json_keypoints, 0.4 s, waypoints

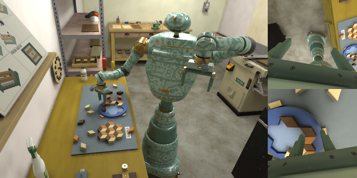R 264 -471 82, 0 1 -100, -26 -97 0, 43. L 481 200 503, 0 0 -100, 0 -100 0, 110. Base. Camera 1299 205 935, -80 -31 -52, -39 92 4
{"right": {"points": [264.4, -471.3, 201.9, 272.3, -440.1, 82.1, 256.0, -501.1, 81.8]}, "left": {"points": [481.4, 199.8, 622.7, 481.2, 134.8, 502.7, 481.1, 264.8, 502.8]}, "base": [0.0, 0.0, 0.000]}

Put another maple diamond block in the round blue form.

{"right": {"points": [326.4, -556.4, 192.2, 343.8, -530.6, 72.0, 308.7, -583.0, 72.3]}, "left": {"points": [481.2, 200.0, 622.5, 480.9, 135.0, 502.5, 480.8, 265.0, 502.5]}}
